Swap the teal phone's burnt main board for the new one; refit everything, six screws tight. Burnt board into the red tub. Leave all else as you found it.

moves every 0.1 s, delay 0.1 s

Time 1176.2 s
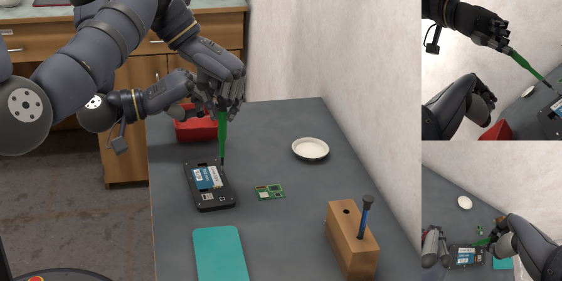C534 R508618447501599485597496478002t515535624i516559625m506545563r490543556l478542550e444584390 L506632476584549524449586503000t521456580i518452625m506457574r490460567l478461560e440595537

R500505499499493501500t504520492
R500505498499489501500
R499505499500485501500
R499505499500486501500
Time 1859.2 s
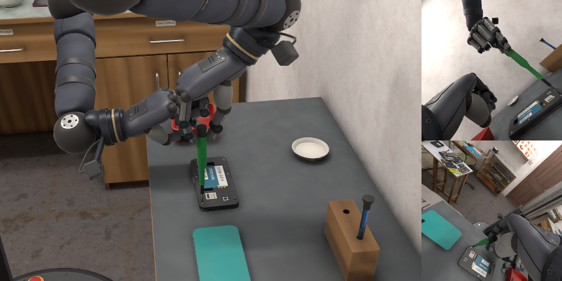C534 R500617428497600500403497477001t515537624i515561625m507545563r490543556l478542551e477539385 L499632456585549519449586506000t521456581i517452624m506456574r490460566l477462560e434597521

R500498500
hold
R500501501
R500502501
R500502500
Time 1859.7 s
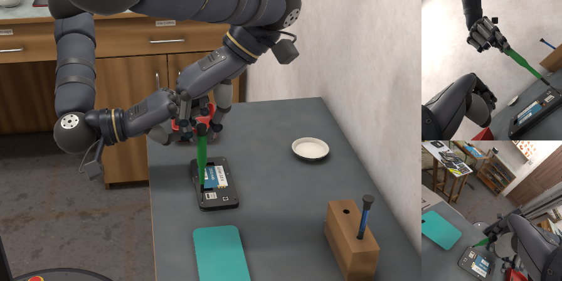C534 R500616428497600500403497477001t515537624i515561625m507545563r490543556l478542551e477539385 L499632456585549519449586506000t521456581i517452624m506456574r490460566l477462560e434597521

hold
R500501500
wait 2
R500498500
R500497500
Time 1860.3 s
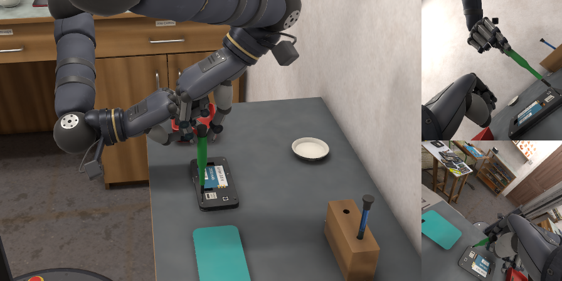C534 R500617428497600500403498477001t515537624i515561625m507545563r490543556l478542551e477539385 L499632456585549519449586506000t521456581i517452624m506456574r490460566l477462560e434597521

hold
hold
R500501500
R500502500
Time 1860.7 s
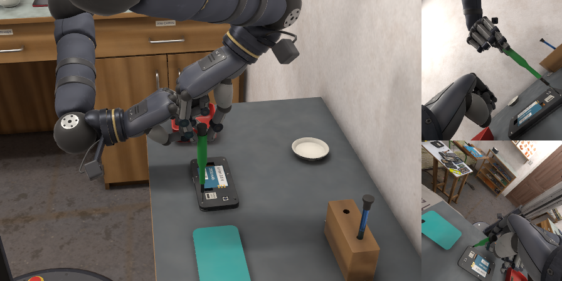C534 R500616428497600500403498477001t515537624i515561625m507545563r490543556l478542551e477539385 L499632456585549519449586506000t521456581i517452624m506456574r490460566l477462560e434597521

R499502500
hold
R500501500
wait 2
R500498500
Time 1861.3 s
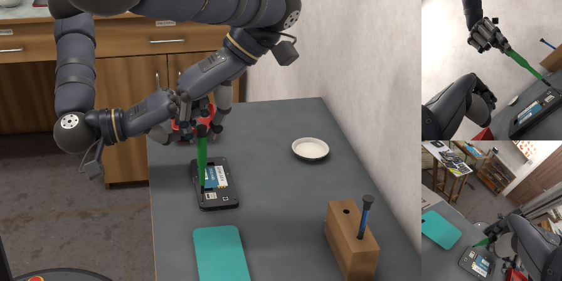C534 R500617428497600500403498477001t515537624i515561625m507545563r490543556l478542551e477539385 L499632456585549519449586506000t521456581i517452624m506456574r490460566l477462560e434597521

R500497500
hold
R499500500
R499501500
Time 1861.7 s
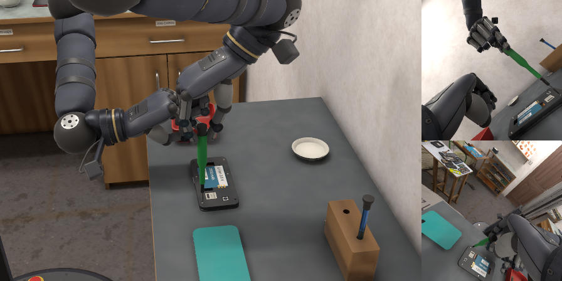C534 R500616428497600500403497477001t515537624i515561625m507545563r490543556l478542551e477539385 L499632456585549519449586506000t521456581i517452624m506456574r490460566l477462560e434597521

R500502500
hold
R500501500
hold
hold
